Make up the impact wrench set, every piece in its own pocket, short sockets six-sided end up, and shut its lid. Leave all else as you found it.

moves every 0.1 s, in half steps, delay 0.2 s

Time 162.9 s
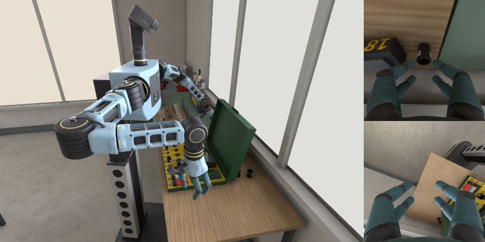C527 R507625372503600499445502583043t519470631i519529631m481529631r481470631e430567360 L568691622552585509482500598026t519520632i519478631m481478631r481521631e492587601

L498506500t500495498i500506498m500503499r500496498
Lt500488496i500514495m500509496r500488495
Lt500483494i500522491m500517492r500481491
Lt500482493i500525489m500518491r500481491
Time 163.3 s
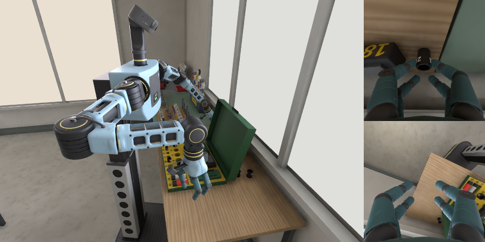C527 R507625372503600499445502583043t519470631i519529631m481529631r481470631e430567360 L568693622552585510482500598024t519519631i519478631m481485630r481514630e492589600

Li500525490m500512495r500488495
Lt500484494i500524490m500509496r500492496
hold
hold
Li500523491m500508497r500493497
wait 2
L500472500i500524490m500509495r500492496
L500444500
L498400502500500500500
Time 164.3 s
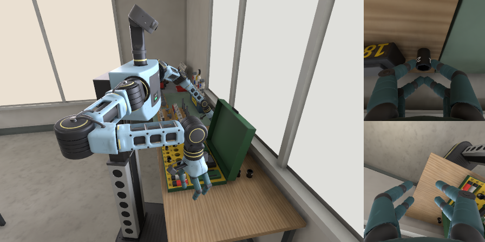C527 R507625372503600499445502583043t519470631i519529631m481529631r481470631e430567360 L568693622552585510482500598023t519518631i519479631m481494627r481505627e492588600

L494372499
L489358495498496502500
L482364484498492502500
L469386458493484505500
